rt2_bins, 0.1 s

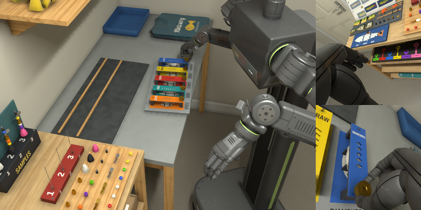R 144 -540 887, 0 1 -100, 62 -79 -1, 11, tips 12 23 104, 13 55 105, 6 38 53, -8 35 48, -18 34 44. L 379 389 1194, 0 0 -100, -99 -17 0, 81, tips 13 10 103, 18 -89 104, 3 -90 105, -11 -90 102, -24 -88 86. Base. Camera 698 927 1963, -19 -72 -67, -96 27 -2

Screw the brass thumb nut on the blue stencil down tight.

0 128 128 128 130 126 131 224 127 125 129 128 131 129 128 128 128 128 127 128 128 128 128 128 128 128 128 128 128 0 128 128 128 128 128 128 128 128 128 128 128 128 128 128 128 128 128 128
